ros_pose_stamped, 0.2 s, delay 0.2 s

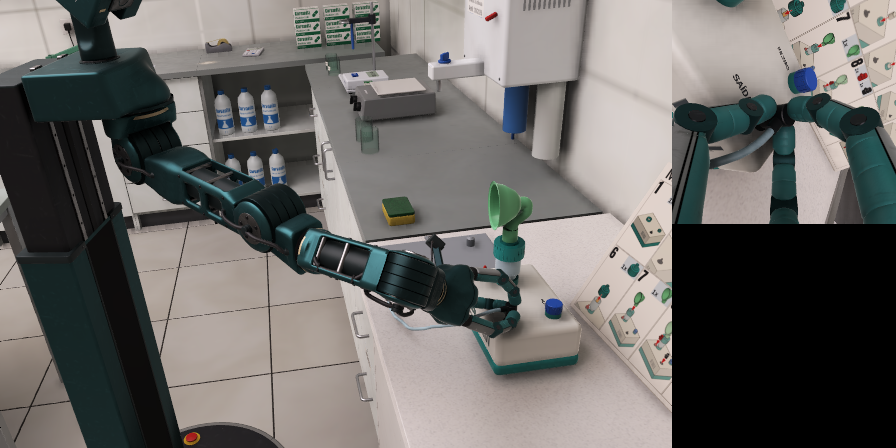R 718 -230 114, 83 35 -44, 54 -71 46, 12, tips 0 -16 151, 10 6 152, -13 8 152. Base. Camera 575 -1030 682, -13 88 -46, 99 11 -7
pose: {position: {x: 0.7180, y: -0.2298, z: 0.1138}, orientation: {x: 0.759, y: 0.380, z: 0.528, w: 0.037}}
gripper: {position: 0.0121}
thumb: {thumb_x: 0.0000, thumb_y: -0.0158, thumb_z: 0.1514}
index: {index_x: 0.0103, index_y: 0.0060, index_z: 0.1520}
middle: {middle_x: -0.0132, middle_y: 0.0076, middle_z: 0.1520}
base: {forward: 0.0000, left: 0.0000, turn_left: 0.000}

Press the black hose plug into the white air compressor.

pose: {position: {x: 0.7184, y: -0.2298, z: 0.0959}, orientation: {x: 0.771, y: 0.360, z: 0.523, w: 0.047}}
gripper: {position: 0.0006}
thumb: {thumb_x: 0.0000, thumb_y: -0.0002, thumb_z: 0.1429}
index: {index_x: -0.0052, index_y: -0.0027, index_z: 0.1422}
middle: {middle_x: 0.0096, middle_y: -0.0022, middle_z: 0.1382}
base: {forward: -0.0001, left: 0.0000, turn_left: 0.000}
